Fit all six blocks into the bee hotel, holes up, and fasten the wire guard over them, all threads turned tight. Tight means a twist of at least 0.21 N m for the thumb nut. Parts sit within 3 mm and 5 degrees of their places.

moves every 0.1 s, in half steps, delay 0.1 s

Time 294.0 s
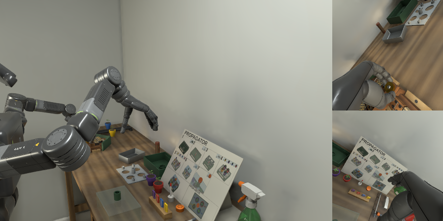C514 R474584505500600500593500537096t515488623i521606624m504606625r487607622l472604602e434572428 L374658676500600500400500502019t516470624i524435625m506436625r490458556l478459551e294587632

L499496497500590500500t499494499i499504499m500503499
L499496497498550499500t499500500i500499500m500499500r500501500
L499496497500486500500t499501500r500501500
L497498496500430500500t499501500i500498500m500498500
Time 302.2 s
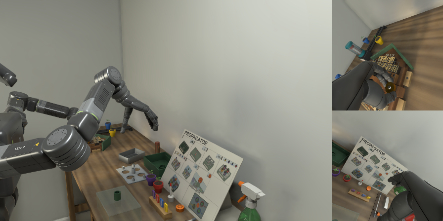C514 R474584505500600500593500537096t515488623i521606624m504606625r487607622l472604602e434572428 L374658676500600500471500404018t519471624i525438626m506439624r491460561l479460555e295584632

L498498499500564500500i497519492l500499498e482482488
L498496499500544500500t493470488r500499498
hold
Lt490470488m500510495r500499499l500499499
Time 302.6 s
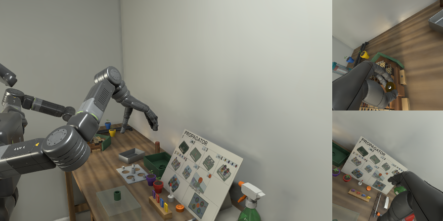C514 R474584505500600500593500537096t515488623i521606624m504606625r487607622l472604602e434572428 L374658676500600500435500424016t524470624i525438626m506441624r490459557l479459552e291580629

hold
Lt489470488i495519493r499499499
L499498497500492500500t494485496i497510497m500505498r500499500
L499498497500478500500t501500500i501500500m500501500r500500501
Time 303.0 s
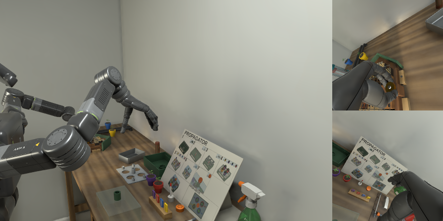C514 R474584505500600500593500537096t515488623i521606624m504606625r487607622l472604602e434572428 L374658676500600500436500423017t523471624i524437626m506440624r490458556l478458551e291580629

L499496497502464501500t500501500i501499500m500499500
L499494497502454501500t500501500i501499500m500499500r500501500
L499494497500454500500t500501499i500498499m500499499
L501496498500460500500t500502499i500498499m500498499
